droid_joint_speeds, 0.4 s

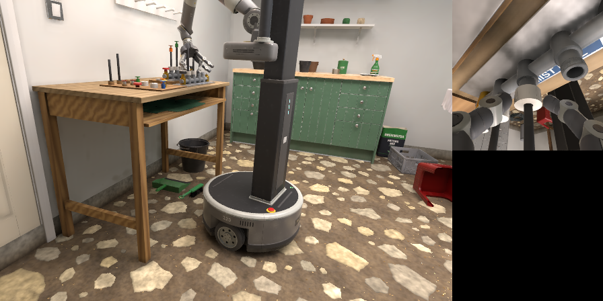R joints -15 49 -36 97 6 91 61, 504 -48 929, -43 25 -87, -56 -82 5, 42, tips 0 -34 176, 30 121 160, 0 32 178, -30 122 160. Torso joints 802. Base. Camera -606 1357 999, 49 -81 -32, -85 -52 5

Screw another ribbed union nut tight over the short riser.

[0.01, 0.02, 0.01, -0.03, -0.03, 0.04, -0.01, 0.76, 0.000, 0.010, 0.000, 0.000, 0.000, 0.000, 0.000, -0.013, 0.000, 0.000, 0.000, 0.000, 0.000, 0.000, 0.000, 0.000]
